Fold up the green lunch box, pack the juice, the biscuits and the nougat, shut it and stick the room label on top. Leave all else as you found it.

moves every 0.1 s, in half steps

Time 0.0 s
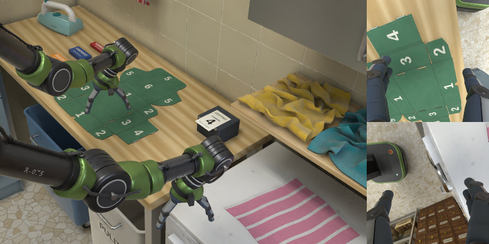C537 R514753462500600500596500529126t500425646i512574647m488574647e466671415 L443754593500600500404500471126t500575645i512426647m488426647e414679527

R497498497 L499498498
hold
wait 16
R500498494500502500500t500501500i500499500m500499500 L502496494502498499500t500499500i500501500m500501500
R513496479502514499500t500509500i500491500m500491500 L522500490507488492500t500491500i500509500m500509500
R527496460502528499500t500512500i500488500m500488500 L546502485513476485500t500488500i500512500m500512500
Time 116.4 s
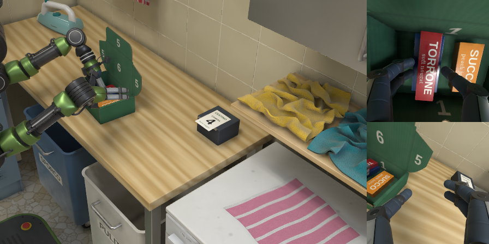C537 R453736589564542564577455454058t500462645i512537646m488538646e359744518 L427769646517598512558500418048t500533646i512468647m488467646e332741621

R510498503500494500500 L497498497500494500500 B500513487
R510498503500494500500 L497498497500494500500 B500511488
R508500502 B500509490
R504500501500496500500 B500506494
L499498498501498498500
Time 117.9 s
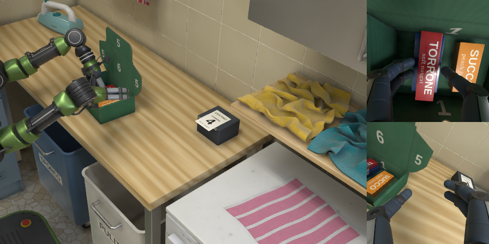C537 R454736589563542565577455454058t500462645i512537646m488538646e358743522 L427769646517598512558500418048t500533646i512468647m488467646e329740625

Re485464495 Le492470498
Re483458495 Le490464497
Re483454495 Le490460497
Re483450495 L498502499e490456497
Re485448495 Le490454497
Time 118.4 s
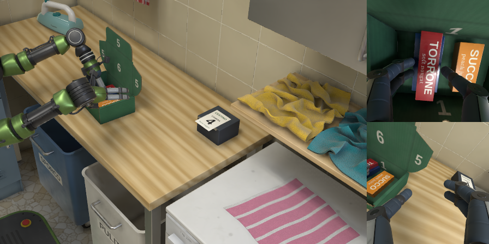C537 R454737589563542565577455454058t500462645i512537646m488538646e354734521 L427769646517598512558500418048t500533646i512468647m488467646e327732624

Re485448495 L498500499e492452498
Re487450496 Le494454498
Re489454497 L498498499e494456498
Re492458498 Le496460499
Re494464498 L498498499e498466499
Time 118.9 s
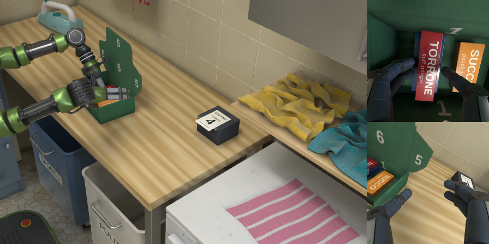C537 R454737589563542565577455454058t500462645i512537646m488538646e351722520 L427769646517598512558500418048t500533646i512468647m488467646e326722623

Re496472499 Le498472499
R498498499
hold
hold
hold
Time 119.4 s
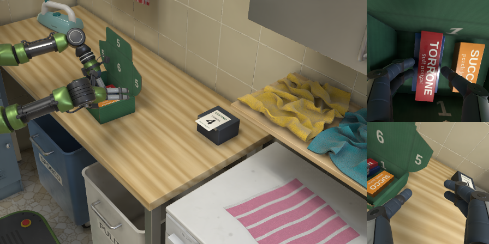C537 R454737589563542565577455454058t500462645i512537646m488538646e350719520 L427769646517598512558500418048t500533646i512468647m488467646e326718623

R483480520488496490500 L498472499
R468462543477492480500 L496448499
R459450559471488472500 L490426497
R461448561469486472500 L484422499501502498500t500501500i500499500m500499500
R464450562469486472500 L474432511505508489500
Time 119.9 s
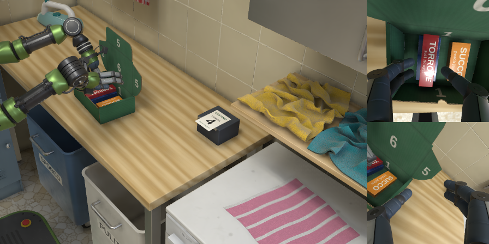C537 R447728599566544561571436470058t500462645i512537646m488538646e353719516 L425756646519597512557499418049t500533645i512467647m488467646e325719623

R466452565467488471500 L466448523509516478500t500502500i500498500
R470454566467488471500 L461462532512522468500i500499500
R473452569469486472500 L460470536514524467500t500502500i500498500m500498500
R476452572469486472500 L462480536515524465500
R477450575468486474500 L464488537514522467500t500502500i500498500m500498500
